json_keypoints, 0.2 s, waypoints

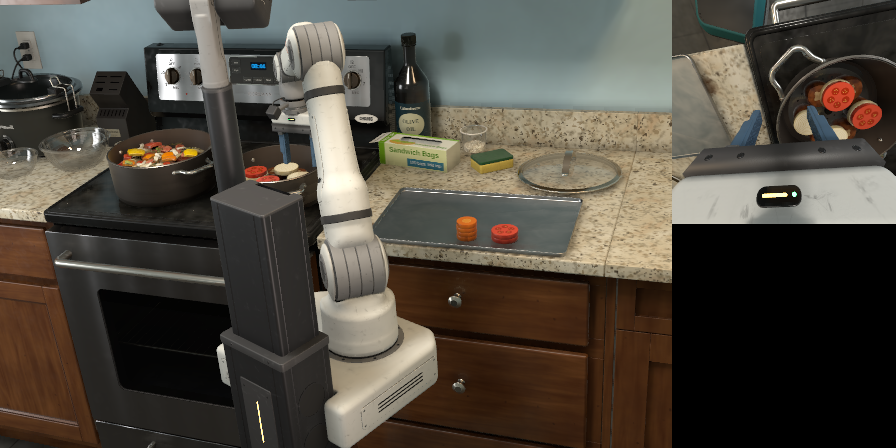R 340 428 142, -1 0 -100, -31 95 1, 65. Base. Camera -996 -1084 923, 62 66 -43, 69 -71 -10
{"arm": {"points": [341.3, 427.6, 262.4, 353.8, 387.6, 142.2, 327.0, 468.4, 142.7]}, "base": [0.0, 0.0, 0.000]}

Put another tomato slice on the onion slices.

{"arm": {"points": [356.9, 376.6, 266.2, 369.5, 335.8, 146.3, 343.0, 416.6, 146.2]}, "base": [0.3, 0.0, 0.000]}
